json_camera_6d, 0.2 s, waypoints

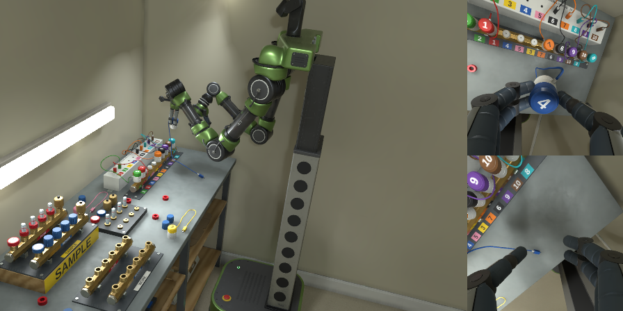R -187 -135 2406, -10 90 42, 81 -17 56, 50, tips 0 -34 146, 12 33 146, -12 33 147. L -296 -176 2217, -17 76 62, 12 -61 78, 28, tips 0 22 144, 12 -22 146, -12 -22 145. Base. Camera 1119, 10 -90 -41
{"right": {"position": [-0.187, -0.135, 2.406], "rotation": [-0.577, -0.395, 0.715, 0.810, -0.167, 0.561], "gripper": 0.050, "thumb": [0.000, -0.034, 0.146], "index": [0.012, 0.033, 0.146], "middle": [-0.012, 0.033, 0.147]}, "left": {"position": [-0.296, -0.176, 2.217], "rotation": [-0.977, -0.212, -0.011, 0.124, -0.611, 0.781], "gripper": 0.028, "thumb": [0.000, 0.022, 0.144], "index": [0.012, -0.022, 0.146], "middle": [-0.012, -0.022, 0.145]}, "base": [0.000, 0.000, 0.000]}

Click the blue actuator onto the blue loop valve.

{"right": {"position": [-0.187, -0.135, 2.406], "rotation": [-0.577, -0.395, 0.715, 0.811, -0.167, 0.561], "gripper": 0.050, "thumb": [0.000, -0.033, 0.146], "index": [0.012, 0.032, 0.146], "middle": [-0.012, 0.033, 0.147]}, "left": {"position": [-0.343, -0.146, 2.226], "rotation": [-0.977, -0.085, -0.195, -0.112, -0.573, 0.812], "gripper": 0.013, "thumb": [0.000, -0.011, 0.128], "index": [0.012, 0.007, 0.133], "middle": [-0.012, 0.008, 0.130]}, "base": [0.000, 0.000, 0.000]}
